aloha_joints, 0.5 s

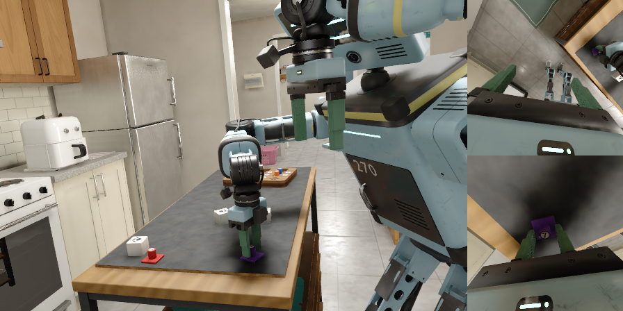R joints 115 17 -98 97 -92 82 131, 470 -25 876, 0 0 -100, -77 -63 0, 40. L joints -7 132 62 105 128 -98 50, 421 264 1188, 0 0 -100, 0 -100 0, 110. Torso joints 410. Base. Camera 691 778 1275, -23 -96 -18, -96 25 -10
[-0.127, 2.310, 1.079, 1.824, 2.238, -1.703, 0.875, 1.00, 2.008, 0.290, -1.715, 1.686, -1.608, 1.426, 2.287, 0.36, 0.410, 0.000, 0.000, 0.000]

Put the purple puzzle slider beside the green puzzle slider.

[-0.127, 2.310, 1.079, 1.824, 2.238, -1.703, 0.875, 1.00, 2.009, 0.290, -1.714, 1.686, -1.608, 1.426, 2.287, 0.11, 0.410, 0.000, 0.000, 0.000]
